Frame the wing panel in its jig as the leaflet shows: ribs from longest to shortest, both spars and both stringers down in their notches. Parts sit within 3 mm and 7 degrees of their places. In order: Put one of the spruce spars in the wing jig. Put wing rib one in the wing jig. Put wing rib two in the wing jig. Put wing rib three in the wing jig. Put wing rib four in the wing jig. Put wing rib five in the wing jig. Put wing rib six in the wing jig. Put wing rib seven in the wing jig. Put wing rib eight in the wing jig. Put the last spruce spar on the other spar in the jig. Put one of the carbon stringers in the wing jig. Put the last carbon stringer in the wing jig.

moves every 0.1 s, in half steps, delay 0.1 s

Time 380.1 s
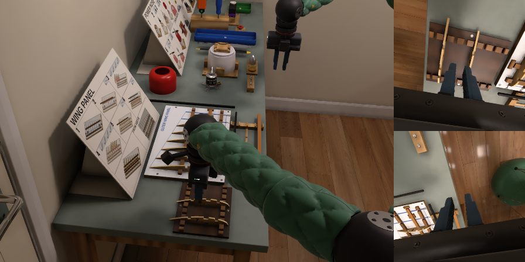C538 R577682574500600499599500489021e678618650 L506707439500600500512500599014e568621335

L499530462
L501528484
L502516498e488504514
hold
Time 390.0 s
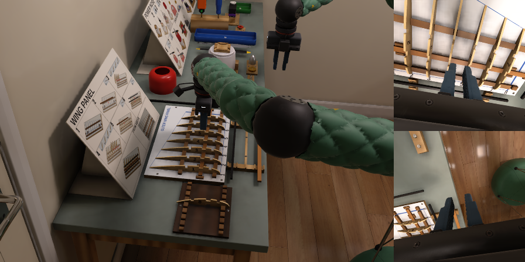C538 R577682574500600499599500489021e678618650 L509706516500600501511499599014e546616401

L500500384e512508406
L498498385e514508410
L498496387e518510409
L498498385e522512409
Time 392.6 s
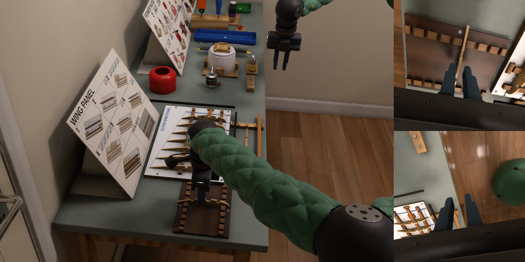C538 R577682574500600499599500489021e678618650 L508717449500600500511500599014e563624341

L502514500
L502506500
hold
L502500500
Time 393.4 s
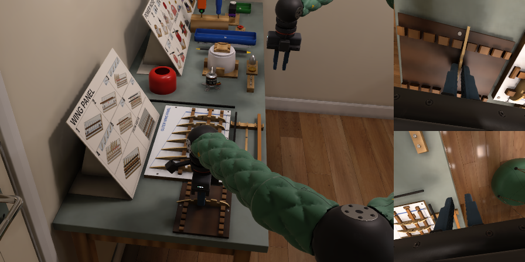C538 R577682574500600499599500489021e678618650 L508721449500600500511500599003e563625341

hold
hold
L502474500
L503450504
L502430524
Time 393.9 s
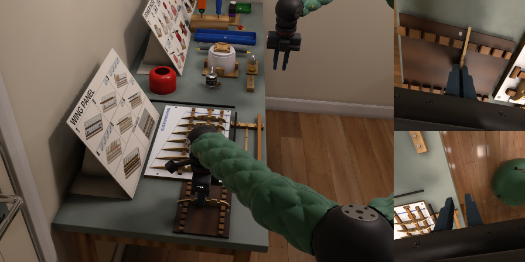C538 R577682574500600499599500489021e678618650 L508719449500600500512500599003e563624341

L505430548e482470546
L506454576e470472568
L506478599e457486591
L506494611e454494604
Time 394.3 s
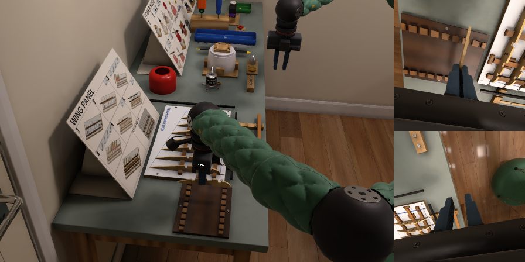C538 R577682574500600499599500489021e678618650 L508707458500600501512500599003e561618347

L506496611e458494605
L507498606e462500604
L509496606e464506606
L507496608e468508607
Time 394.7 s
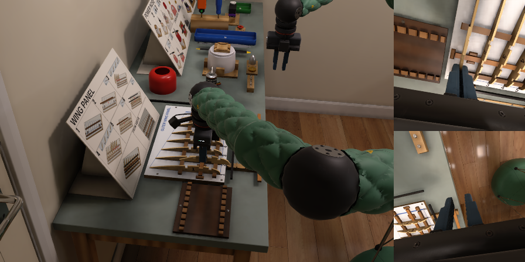C538 R577682574500600499599500489021e678618650 L509706481500600500512500599003e553616367

L505496605e472508607
L505498607e475512610
L507496606e479514611
L507496606e484518613
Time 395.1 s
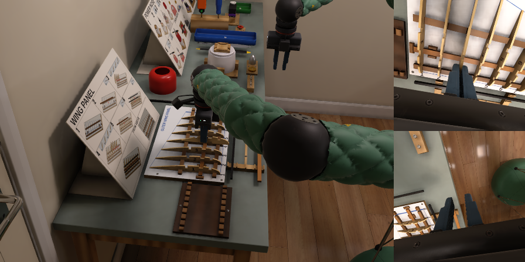C538 R577682575500600499599500489021e678618650 L510706504500600500512500599003e548615388

L507496606e488518614
L507496606e492520613
L505496609e497524616
L505496607e500528616
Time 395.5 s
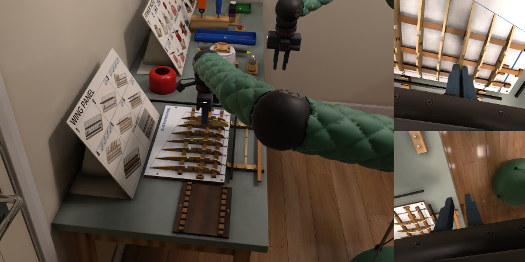C538 R577682575500600499599500489021e678618650 L511706527500600500512500599003e546617410

L507498604e504530615
L506502601e508532612
L505508584e510534600
L504522558
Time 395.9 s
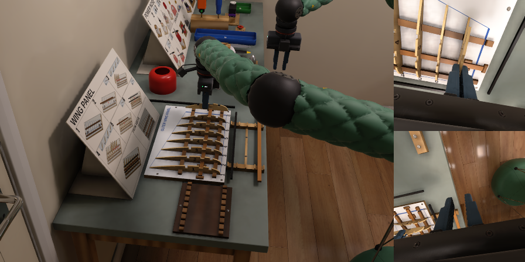C538 R577682575500600499599500489021e678618650 L511707550500600500512500599003e547620431

L502534534
L500534512
L500522502
L502510498
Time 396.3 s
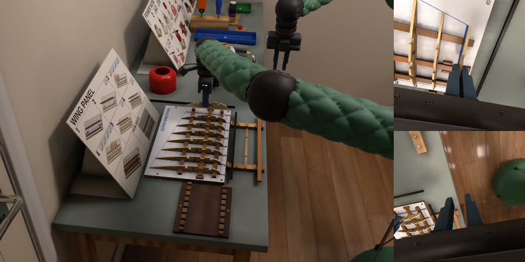C538 R577682575500600499599500489021e678618650 L512713559500600500512500599003e548625441

hold
hold
hold
hold
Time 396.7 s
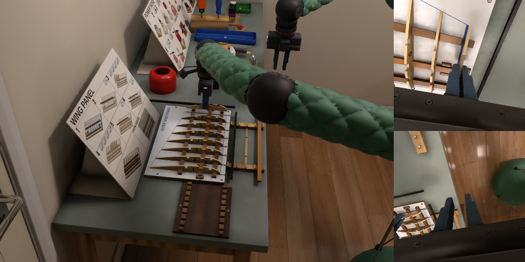C538 R577682575500600499599500489021e678618650 L512715559500600500512500599003e548626441

hold
L501498496
L501496494
hold
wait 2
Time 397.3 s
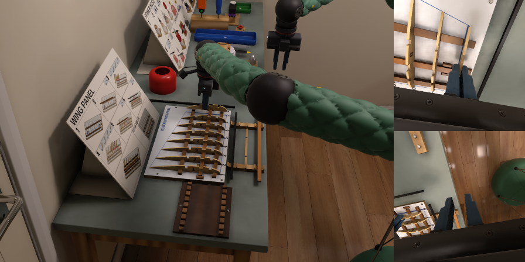C538 R577682575500600499599500489021e678618650 L512715559500600500512500599003e547626440

L500502500
L500508500500498500500
L500512498
L500514498
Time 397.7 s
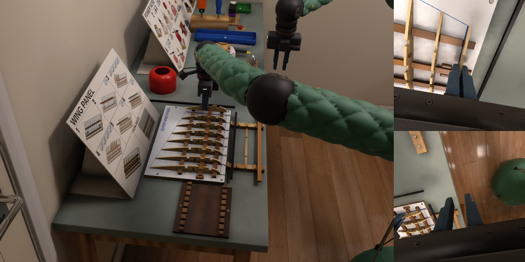C538 R577682575500600499599500489021e678618650 L512716559500600500511500599003e547627441

L502512498e501520518
L502512498e502518520
L502510498
hold
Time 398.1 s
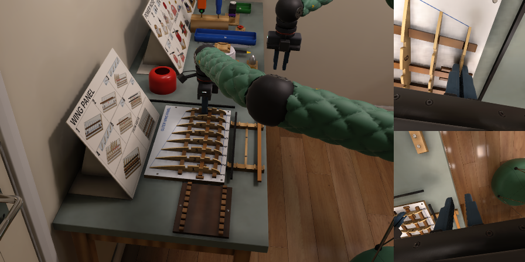C538 R577682574500600499599500489021e678618650 L511719559500600500511500599003e547628441

hold
hold
L502498498500500500511
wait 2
L502498498
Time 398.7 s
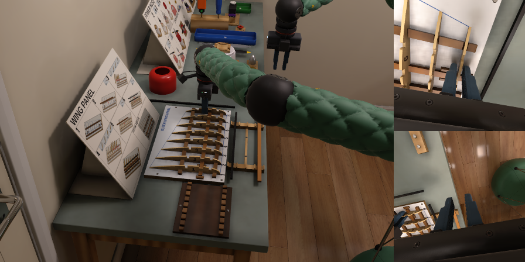C538 R577682575500600499599500489021e678618650 L511719559500600500511500599014e547628441

hold
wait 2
L502474498
L503450493
L504432477
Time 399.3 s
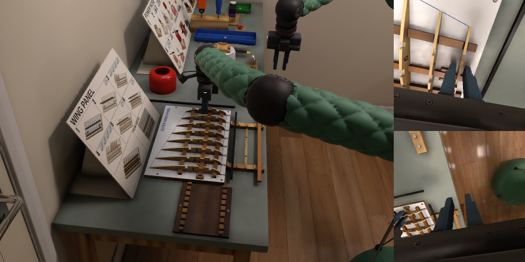C538 R577682575500600499599500489021e678618650 L511718559500600500511500599014e547628441

L508430452e498470464
L511448423e495468438
L513472402e491480418
L513486392e492490408
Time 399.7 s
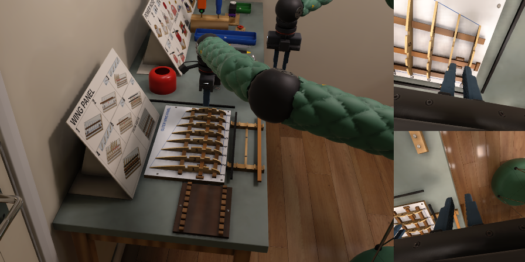C538 R577682574500600499599500489021e678618650 L513705550499600500511500599014e547619430

R499498494 L513486392e496492407
R494506479 L515486392e498496409
R486514456 L515486392e502494408
R477524429 L514486388e505494406
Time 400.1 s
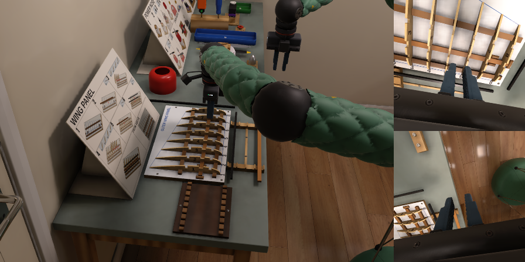C538 R576683573500600499599500489021e677618650 L516703528499600501511500599014e547614408

R472532410 L514486388e510498407
R468536400 L515486390e512500410
R468536402 L515488394e516502410
R468536402 L515484394e520502407
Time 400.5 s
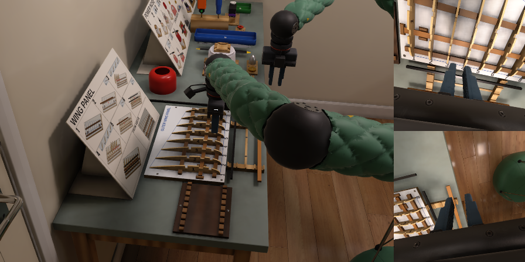C538 R570690556500600500599500489021e660616643 L518701505499600501511500599014e550611386

R470538400 L515486392e524504406
R467536396 L515484390e528506406
R467536398 L515488392e529512412
R468536402 L514486396e533514411
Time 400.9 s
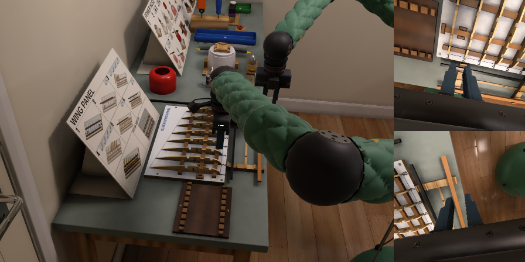C538 R564698535500600500599500489021e641616632 L521698482499600501511500599014e556610364

R471540408 L514484398e535514414
R477550429 L516486406e535516423
R486556456 L513488423e530514440
R497550482 L511492447e519514460
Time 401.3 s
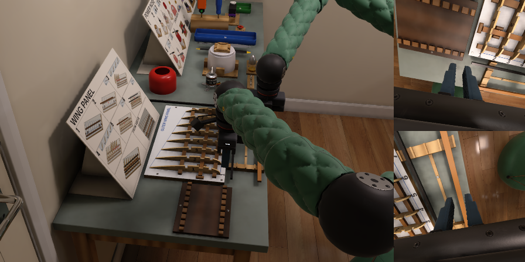C538 R557707516500600500599500489021e624618619 L524696461499600501511499599014e565612344

R502536498 L508492466e510510478
R502520502 L505494481
L503496493
hold
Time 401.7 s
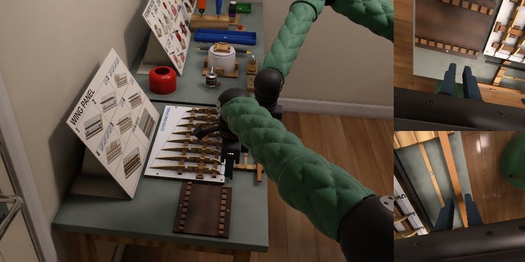C538 R556716514500600500599500489021e620623617 L525695452500600500511500599014e570614336

hold
hold
hold
L503496504
R503498504 L503496506
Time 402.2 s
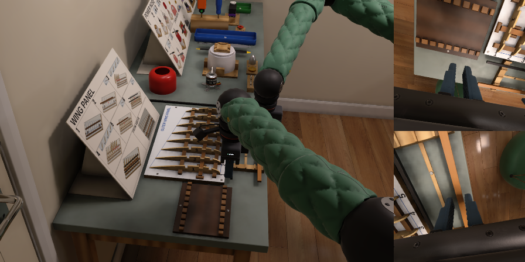C538 R556716513500600500599500489021e620623616 L525695452500600500511500599014e570614336

L503496506
R503496504
R502496502
hold
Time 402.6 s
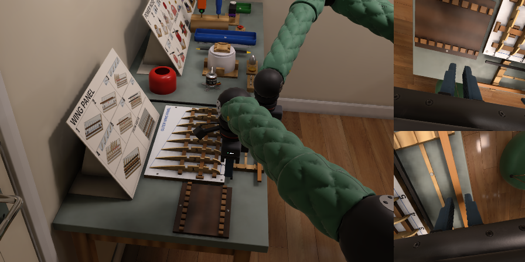C538 R556716514500600499599500489021e620623617 L525695453500600500511500599014e569613336

R502500500
R502510500
R502518502
R502520502
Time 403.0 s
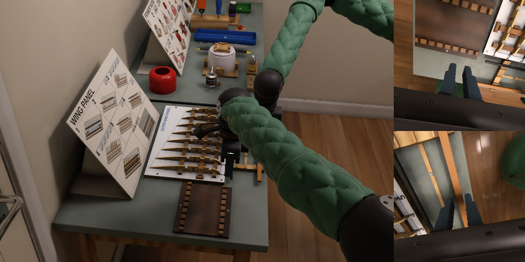C538 R556718514500600500599500489021e620624617 L525695452500600500511500599014e569613336

R504516501
R504510499
R502506500
hold
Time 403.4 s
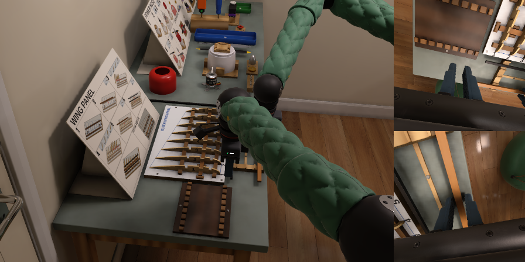C538 R556721514500600499599500489021e619626617 L525695453500600500511500599014e569613336

hold
R502498502500500500479
hold
hold
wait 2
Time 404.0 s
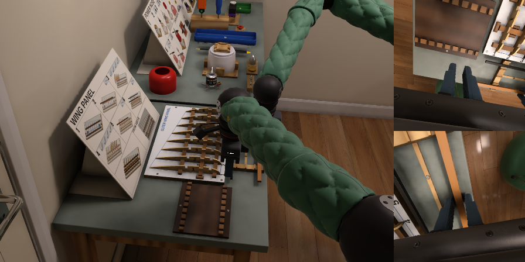C538 R556722514500600500599500489013e619626616 L525695453500600500511500599014e569613336

hold
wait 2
R502472502
R498446500e504476497
R480426504
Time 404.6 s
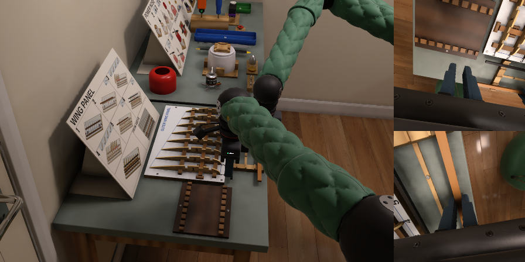C538 R556720514500600500599500489011e619626617 L525695453500600500511500599014e569613336

R458428505
R426448509
R401478514e463510464 L502498502
R389496516e453518454
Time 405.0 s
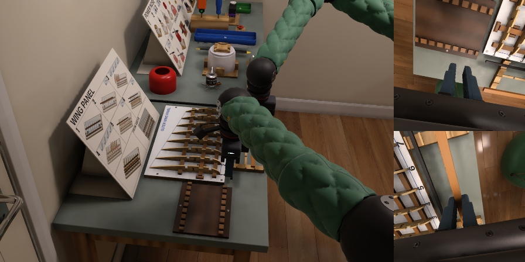C538 R548707515500600500599500489011e619620614 L526695452500600500511500599014e569613336

R391498515
R397498514
R405502513
R428516509
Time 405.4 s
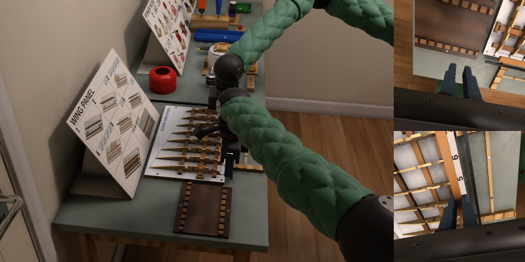C538 R524707518501600499599499489011e611623606 L525695453500600500511500599014e569613336

R448526507
R474528505
R491522504
R500510502
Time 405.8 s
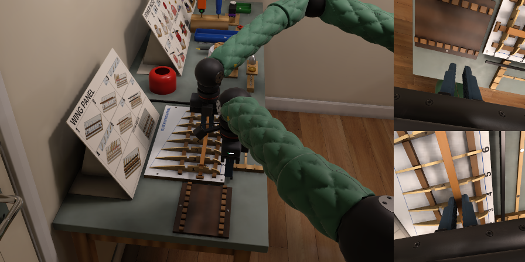C538 R512712519501600499599499489011e606628601 L525695453500600500511500599014e569613336

R502502502
hold
hold
R502502500
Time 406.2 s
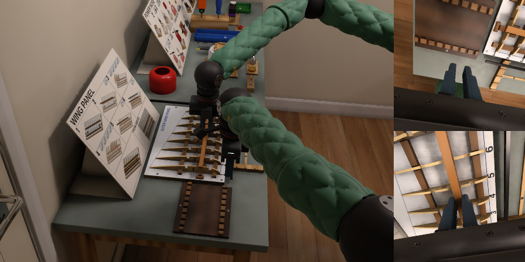C538 R512713519500600500599500489011e606629601 L526695452500600500511500599014e569613336

R502508500
R502510502
R504510501
R504508501
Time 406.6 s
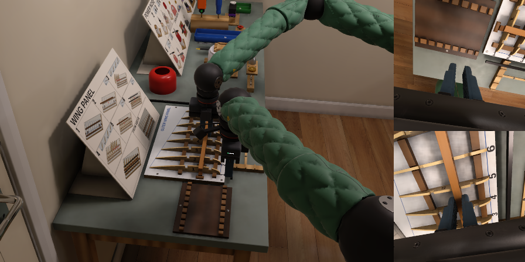C538 R512715519500600500599500489011e605630601 L525695452500600500511500599014e569613336

R502508502
R502506500
hold
hold
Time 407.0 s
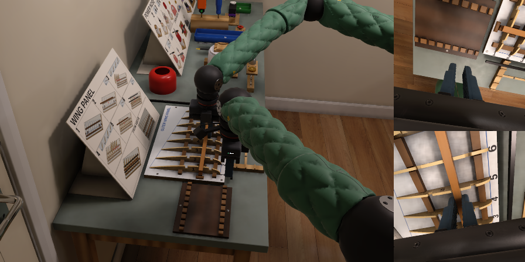C538 R512717519500600499599500489011e605631601 L526695453500600500511500599014e569613336

hold
R502500502502500500510
hold
hold
hold
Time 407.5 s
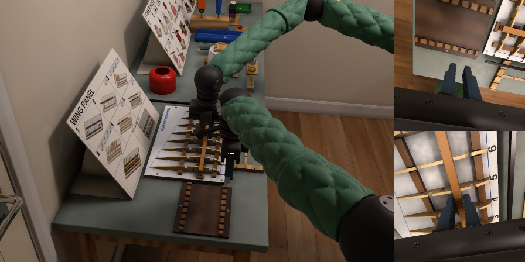C538 R512717519500600500599500489021e605631600 L525695453500600500511500599014e569613336

hold
hold
hold
hold
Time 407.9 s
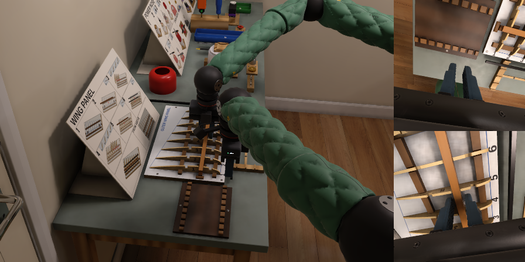C538 R512717519500600500599500489021e605631600 L525695453500600500511500599014e569613336

R502474502500500500496e494492489
R508452501
R536444496
R566452492
